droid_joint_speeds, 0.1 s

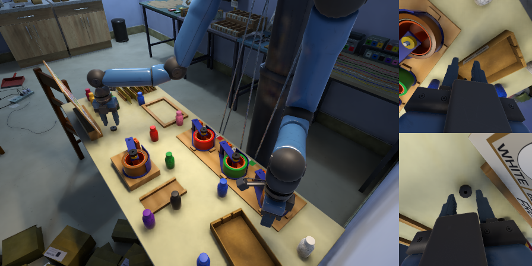R joints 26 20 75 0 -95 -81, 509 -423 40, 0 0 -100, 82 -58 0, 42. L joints 26 -8 118 0 -110 94, 346 345 91, 0 0 -100, 87 50 0, 29. Torso joints 748. Base. Camera 701 482 694, -47 -59 -66, -78 62 0

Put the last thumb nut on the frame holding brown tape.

[0.00, -0.01, 0.02, -0.01, -0.02, -0.03, 0.55, 0.01, 0.00, 0.00, 0.00, 0.00, -0.01, 0.69, 0.000, 0.000, 0.000, 0.00]
